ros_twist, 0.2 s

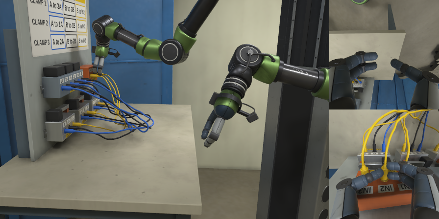R 397 -719 219, 21 0 -98, 47 87 11, 5, tips 0 -10 126, 12 13 131, -12 13 130. L 389 47 133, 28 -27 -92, 68 73 0, 26, tips 0 22 130, 12 -21 130, -12 -21 130. Base. Camera 871 589 405, -53 -81 -25, -84 54 1

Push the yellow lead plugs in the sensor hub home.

right_twist: {linear: {x: 0.018, y: -0.015, z: 0.002}, angular: {x: 0.00, y: 0.00, z: 0.00}}
right_gripper: {position: 0.000}
right_thumb: {thumb_x: 0.000, thumb_y: 0.000, thumb_z: 0.000}
right_index: {index_x: 0.000, index_y: 0.000, index_z: 0.000}
right_middle: {middle_x: 0.000, middle_y: 0.000, middle_z: 0.000}
left_twist: {linear: {x: -0.002, y: 0.001, z: 0.001}, angular: {x: 0.00, y: 0.00, z: 0.00}}
left_gripper: {position: 0.026}
left_thumb: {thumb_x: 0.000, thumb_y: 0.000, thumb_z: 0.000}
left_index: {index_x: 0.000, index_y: 0.000, index_z: 0.000}
left_middle: {middle_x: 0.000, middle_y: 0.000, middle_z: 0.000}
cmd_vel: {linear: {x: 0.000, y: 0.000}, angular: {z: 0.00}}
